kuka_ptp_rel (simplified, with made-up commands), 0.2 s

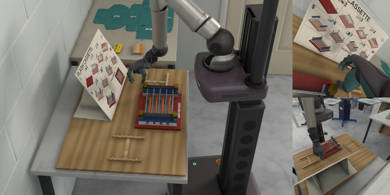R joints 33 55 -9 122 -24 -37 14, 401 -239 103, 1 0 -100, 91 -42 1, 36, tips 10 21 124, 24 72 125, 6 72 126, -10 41 65, -22 39 59. Torso joints 799. Base. Camera 481 1424 1345, -6 -77 -63, -100 9 -1

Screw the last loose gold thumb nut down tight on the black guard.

PTP_REL {A1 1.73, A2 0.15, A3 0.03, A4 -0.82, A5 -2.07, A6 0.38, A7 0.48}
GRIP(44.6)
SET_thumb({thumb_x 2.3, thumb_y 0.2, thumb_z 0.1})
